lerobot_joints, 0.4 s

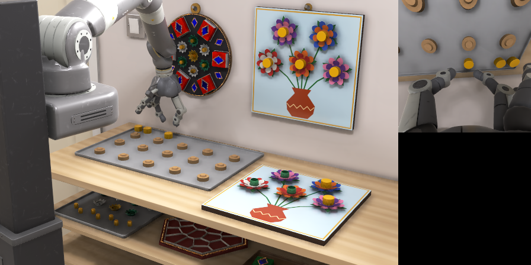R joints -21 70 13 62 -33 46 -67, 725 347 886, 18 7 -98, -9 99 5, 40, tips 0 -32 175, 30 124 157, 0 31 178, -30 124 157. Torso joints 903. Base. Camera -680 -1134 1527, 69 65 -32, 69 -72 1
{"j1.pos": -21.2, "j2.pos": 70.2, "j3.pos": 13.2, "j4.pos": 61.8, "j5.pos": -33.0, "j6.pos": 45.5, "j7.pos": -66.7, "grip.pos": 26, "thumb_x.pos": 0.0, "thumb_y.pos": -32.3, "thumb_z.pos": 175.4, "index_x.pos": 30.3, "index_y.pos": 124.3, "index_z.pos": 157.0, "middle_x.pos": 0.0, "middle_y.pos": 30.5, "middle_z.pos": 177.8, "ring_x.pos": -30.3, "ring_y.pos": 124.5, "ring_z.pos": 157.1, "t1.pos": 903.1, "forward.pos": 0.0, "left.pos": 0.0, "turn_left.pos": 0.0}

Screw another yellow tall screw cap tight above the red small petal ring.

{"j1.pos": -22.6, "j2.pos": 75.0, "j3.pos": 13.4, "j4.pos": 55.4, "j5.pos": -33.5, "j6.pos": 46.5, "j7.pos": -68.4, "grip.pos": 26, "thumb_x.pos": 0.0, "thumb_y.pos": -32.5, "thumb_z.pos": 175.3, "index_x.pos": 30.3, "index_y.pos": 124.1, "index_z.pos": 157.1, "middle_x.pos": 0.0, "middle_y.pos": 30.6, "middle_z.pos": 177.7, "ring_x.pos": -30.3, "ring_y.pos": 124.4, "ring_z.pos": 157.2, "t1.pos": 903.2, "forward.pos": 0.0, "left.pos": 0.0, "turn_left.pos": 0.0}
